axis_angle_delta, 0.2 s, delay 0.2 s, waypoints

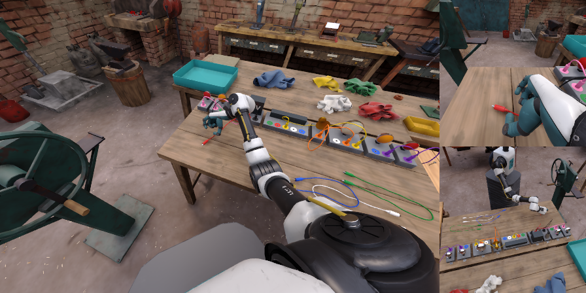R 597 -207 859, -22 48 -85, 91 41 0, 28, tips 16 18 107, 16 76 108, 6 44 74, -10 40 66, -22 39 59. Base. Camera 101 -35 1390, 57 -27 -78, -39 -92 3

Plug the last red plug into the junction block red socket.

position: -0.1 0.5 -1.0; rotation: -0.59 -0.79 0.16 0.2; gripper: 2.6; thumb: 0.1 0.2 0.0; index: 0.0 -0.3 0.0; middle: 0.0 -0.1 -0.1; ring: 0.0 0.0 -0.1; little: 0.0 0.0 0.0
base: 0.0 0.0 0.0
